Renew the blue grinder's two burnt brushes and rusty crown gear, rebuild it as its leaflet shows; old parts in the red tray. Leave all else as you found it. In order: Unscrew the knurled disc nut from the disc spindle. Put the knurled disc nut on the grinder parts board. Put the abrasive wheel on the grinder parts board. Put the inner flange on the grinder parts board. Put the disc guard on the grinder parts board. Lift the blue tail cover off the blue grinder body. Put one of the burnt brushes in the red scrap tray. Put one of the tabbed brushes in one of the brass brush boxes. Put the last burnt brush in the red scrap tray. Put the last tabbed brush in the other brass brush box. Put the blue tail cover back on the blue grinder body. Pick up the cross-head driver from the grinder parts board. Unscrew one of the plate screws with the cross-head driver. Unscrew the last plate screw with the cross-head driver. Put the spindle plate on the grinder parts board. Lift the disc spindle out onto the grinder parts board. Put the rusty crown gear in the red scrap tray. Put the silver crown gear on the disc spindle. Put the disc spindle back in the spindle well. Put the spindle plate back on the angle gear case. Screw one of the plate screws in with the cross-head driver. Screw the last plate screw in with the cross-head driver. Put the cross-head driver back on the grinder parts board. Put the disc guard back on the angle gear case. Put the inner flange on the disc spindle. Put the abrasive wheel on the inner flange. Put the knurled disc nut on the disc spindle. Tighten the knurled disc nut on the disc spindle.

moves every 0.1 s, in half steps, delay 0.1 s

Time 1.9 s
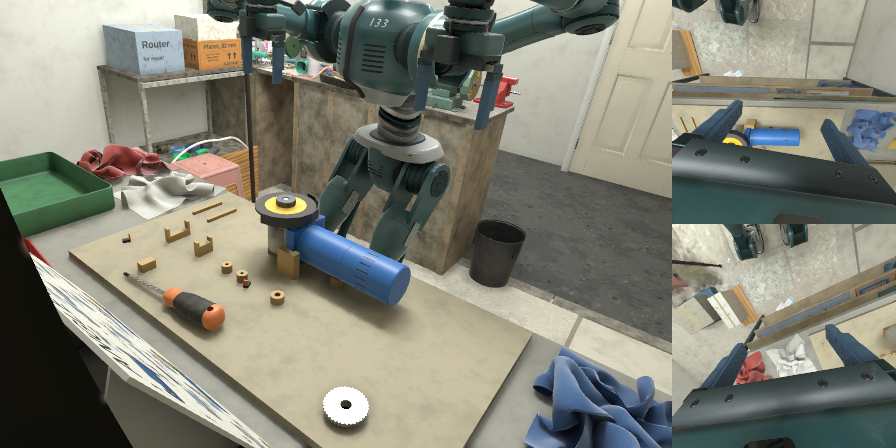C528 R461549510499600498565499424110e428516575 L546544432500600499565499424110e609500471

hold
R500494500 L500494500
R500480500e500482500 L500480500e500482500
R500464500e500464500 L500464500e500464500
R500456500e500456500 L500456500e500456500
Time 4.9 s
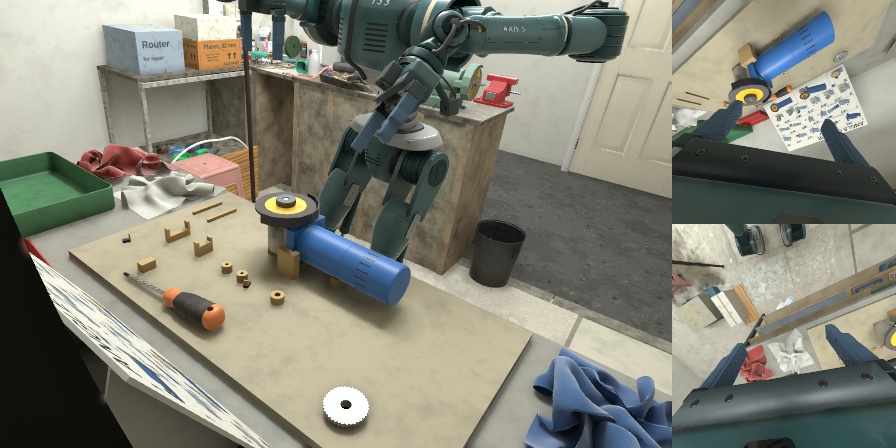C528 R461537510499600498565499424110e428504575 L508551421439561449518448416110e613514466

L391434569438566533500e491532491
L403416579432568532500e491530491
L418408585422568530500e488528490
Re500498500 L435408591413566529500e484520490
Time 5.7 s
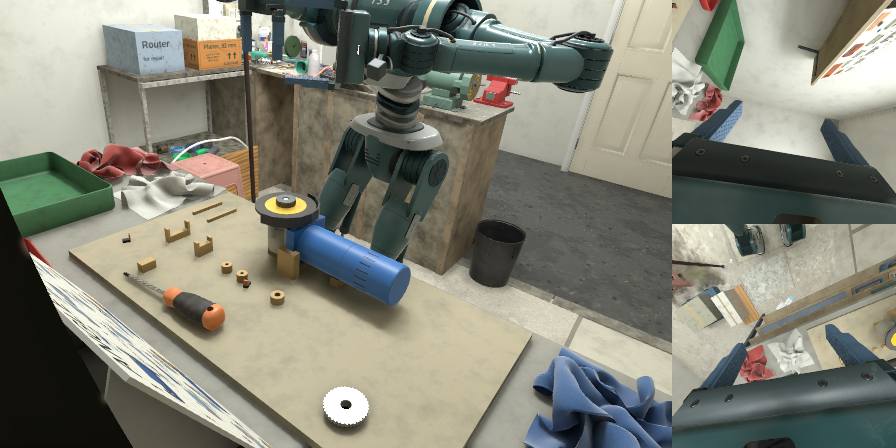C528 R461537510499600498565499424110e428504575 L478520459401496510506402517110e607524462

L504506609405560512500e480502487
L514532595410556507500e480498487
L522550580414554505500e478494487
L528560563419552502500e478492487
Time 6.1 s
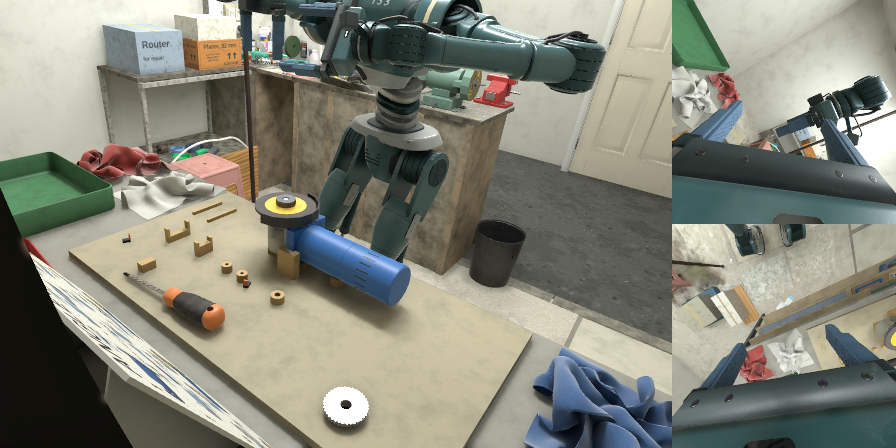C528 R461537510499600498565499424110e428504575 L480526481414512550531435569110e602523459

L533568544425550499500e480492489
L536572525430546494500e480490489
L538570509438542491500e482490490
L536564497444538490500e482490490
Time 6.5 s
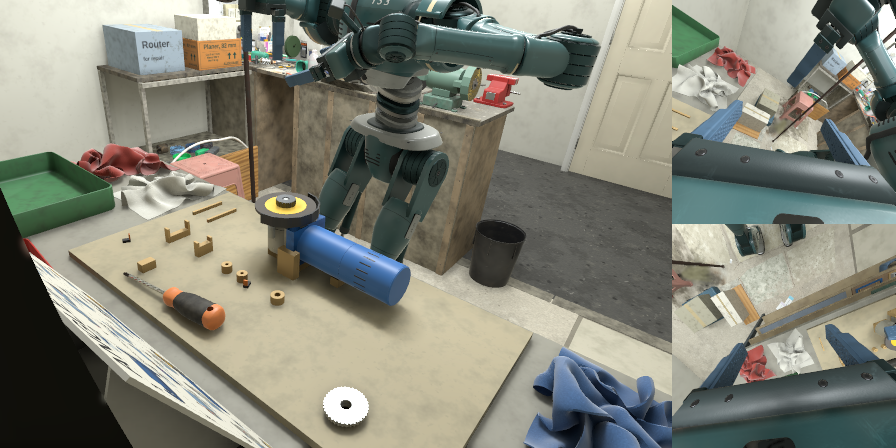C528 R461537510499600498565499424110e428504575 L488541488436545562557474578110e598521457

L534556487450532491500e487490494
L532548481456528490500e489490494
L527540480464522489500e489490494
L523530480472518490500e491492495
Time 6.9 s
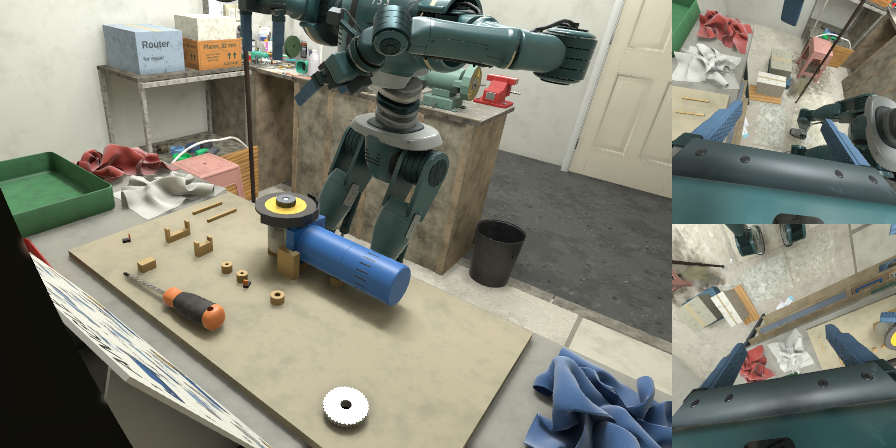C528 R461537510499600498565499424110e428504575 L495552484453569555572494569110e596519456

Re500502500 L518520483479514493500e496492499
L512514488485508494500
L505506493491504497500
L502502498
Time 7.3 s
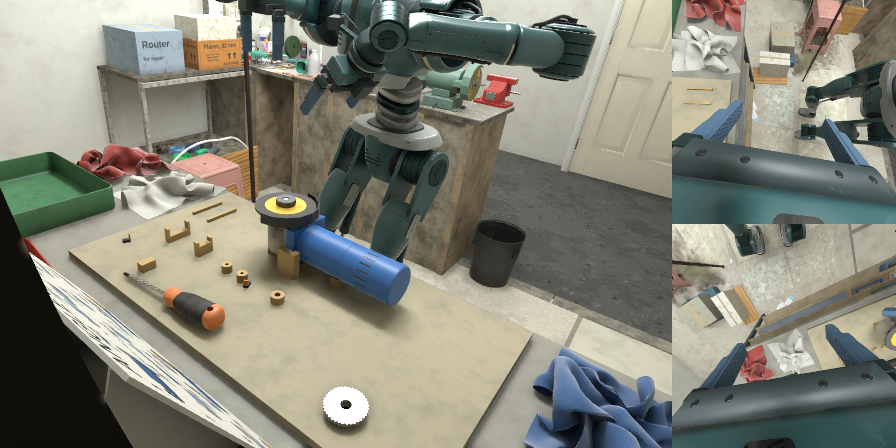C528 R461537510499600498565499424110e428504575 L497555481460577549577499564110e595518456

hold
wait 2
B501501500
B503504502
B506509503
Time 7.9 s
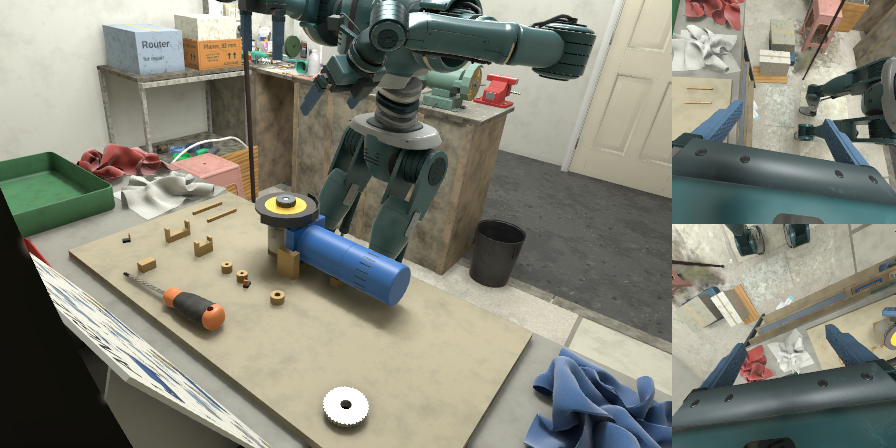C528 R461537509499600498565499424110e428504574 L498555481460577549577499564110e595518455

B509513504
B512517506
B514520508
B517523508
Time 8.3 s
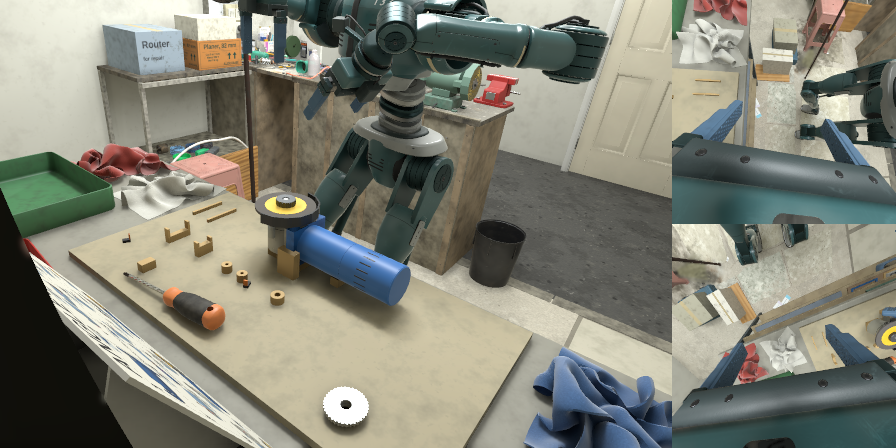C528 R462537501499600498566499425110e428504567 L500555473459577548576499565110e597518450

B519526509
B521529510
B522532512
B523534512
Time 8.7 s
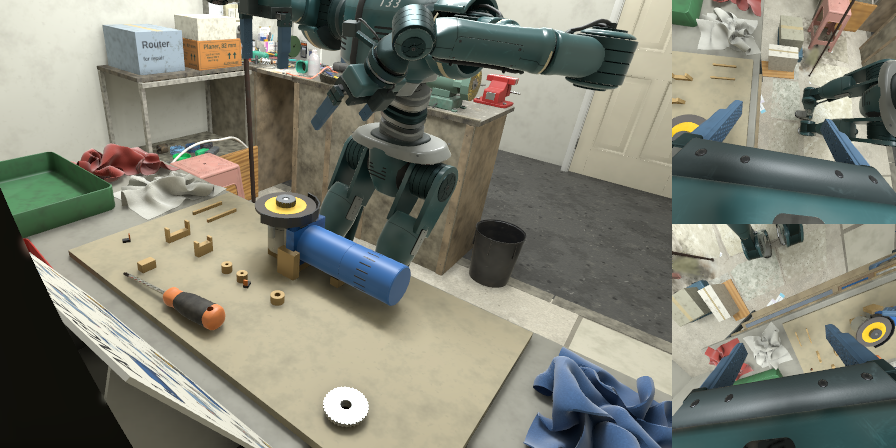C528 R467537482499600498569499427110e430504544 L505555455457577547573499568110e604518434

B525536513
B526537513
B527538513
B527538513
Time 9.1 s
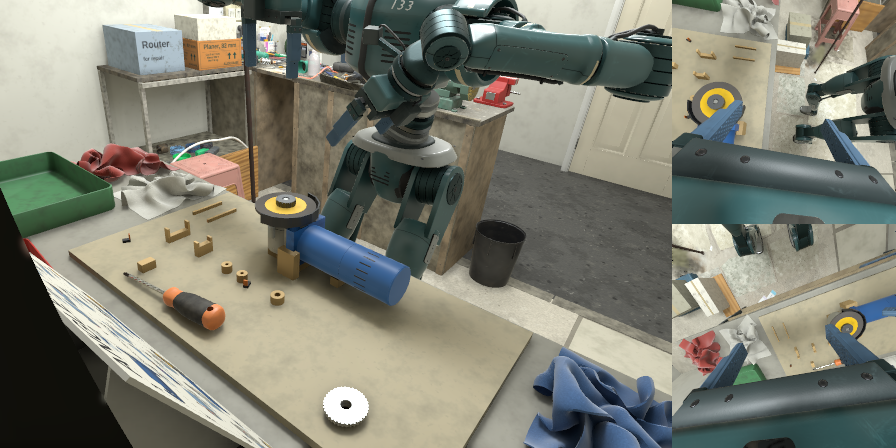C528 R473537459499600498571499430110e434504520 L512555434455577545571499571110e611518417

B527538514
B526538514
B525537513
B525535512
